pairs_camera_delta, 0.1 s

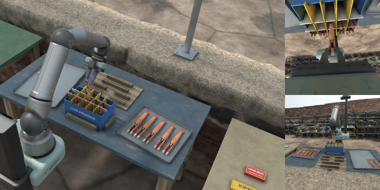R -294 -77 1730, -36 93 10, 88 38 -28, 25. Base. Camera 1401, 11 -74 -67

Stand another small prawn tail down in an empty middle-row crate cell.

position x=-4 y=+33 z=+32 rotation rx=-1.0 ry=-0.7 rz=-0.1 grip=-5 | base forward=+0 left=+0 turn_left=+0.0
